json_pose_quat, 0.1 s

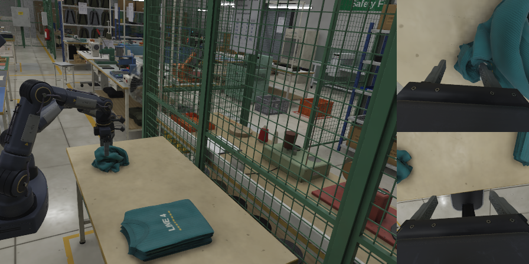R 445 22 271, 0 0 -100, 0 -100 0, 110. L 553 510 44, 0 0 -100, -41 -91 0, 70. Base. Camera 229 -1379 904, 43 83 -35, 90 -43 8
{"right": {"position": [0.445, 0.022, 0.271], "rotation": [0.001, 1.000, 0.000, -0.001], "gripper": 0.110}, "left": {"position": [0.553, 0.510, 0.044], "rotation": [0.000, 0.978, -0.208, -0.001], "gripper": 0.070}, "base": [0.000, 0.000, 0.000]}

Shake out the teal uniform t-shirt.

{"right": {"rotation": [0.000, 1.000, 0.000, 0.000]}, "left": {"position": [0.553, 0.508, 0.039], "rotation": [-0.001, 0.980, -0.198, -0.001], "gripper": 0.067}}
